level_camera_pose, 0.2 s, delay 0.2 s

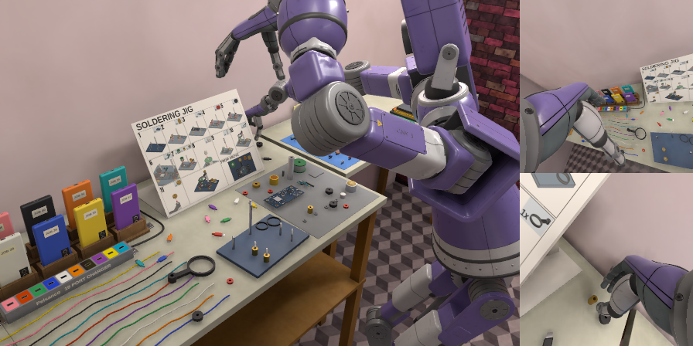R -11 824 1623, 0 100 0, -86 0 51, 28, tips 15 25 124, 24 68 125, 6 68 125, -10 40 66. L -7 336 948, 0 100 0, 98 0 -19, 96, tips 15 12 123, 21 -106 124, 4 -106 125, -13 -107 122. Base. Camera 877, 1 52 85, 100 -3 0
R497706656500600500414500551028t500500500i500500500m500500500r500500500 L498584487500600500598500481096t500500500i500500500m500500500r500500500 B500500500

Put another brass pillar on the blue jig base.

R496712654500600501414500551025t500503500i500498500m500497500r500500499
